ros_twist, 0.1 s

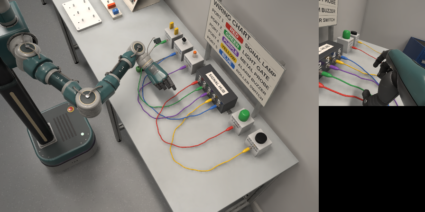R 571 -490 125, 41 -35 -84, -3 -93 37, 40, tips 15 10 115, 15 84 116, 7 44 75, -10 40 66, -21 39 60. Base. Camera 124 -1181 1300, 25 45 -86, 87 -49 0

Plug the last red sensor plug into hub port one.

twist: {linear: {x: -0.010, y: -0.005, z: 0.005}, angular: {x: 0.00, y: 0.00, z: 0.00}}
gripper: {position: 0.040}
thumb: {thumb_x: 0.000, thumb_y: 0.000, thumb_z: 0.000}
index: {index_x: 0.000, index_y: 0.000, index_z: 0.000}
middle: {middle_x: 0.000, middle_y: 0.000, middle_z: 0.000}
ring: {ring_x: 0.000, ring_y: 0.000, ring_z: 0.000}
little: {little_x: 0.000, little_y: 0.000, little_z: 0.000}
cmd_vel: {linear: {x: 0.000, y: 0.000}, angular: {z: 0.00}}
